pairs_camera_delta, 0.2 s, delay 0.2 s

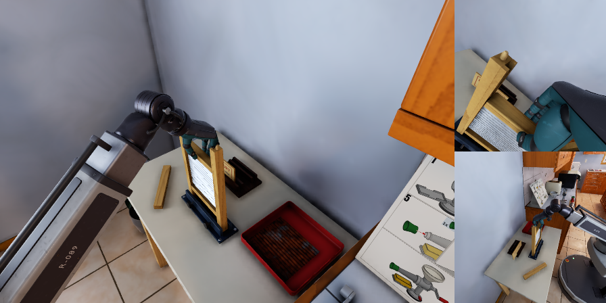R -76 2 796, 4 77 64, 79 -42 46, 20, tips 15 26 122, 20 62 122, 4 62 123, -12 62 119, -27 58 108. Base. Camera 798, -4 -76 -64

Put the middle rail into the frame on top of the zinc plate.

position x=+0 y=+14 z=+11 rotation rx=+0.0 ry=+0.1 rz=+0.0 grip=-15 thumb thumb_x=+1 thumb_y=+26 thumb_z=-10 index index_x=+0 index_y=-14 index_z=-4 middle middle_x=+1 middle_y=-10 middle_z=-5 ring ring_x=+0 ring_y=-2 ring_z=-1 little little_x=+0 little_y=+1 little_z=+0 | base forward=+0 left=+0 turn_left=+0.0
